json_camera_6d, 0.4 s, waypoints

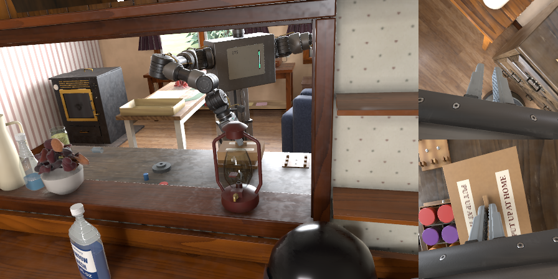R 133 11 1518, 50 84 21, -25 37 -89, 5. L 677 -141 1747, 20 98 -6, -96 19 -21, 16. Camera 753, -10 -92 -37
{"right": {"position": [0.133, 0.011, 1.518], "rotation": [0.831, -0.393, -0.394, -0.249, 0.371, -0.895], "gripper": 0.005}, "left": {"position": [0.677, -0.141, 1.747], "rotation": [0.195, -0.101, -0.976, -0.959, 0.188, -0.211], "gripper": 0.016}}

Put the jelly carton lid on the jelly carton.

{"right": {"position": [0.130, -0.035, 1.657], "rotation": [0.819, -0.373, -0.436, -0.295, 0.378, -0.877], "gripper": 0.000}, "left": {"position": [0.677, -0.141, 1.747], "rotation": [0.197, -0.102, -0.975, -0.959, 0.189, -0.213], "gripper": 0.016}}
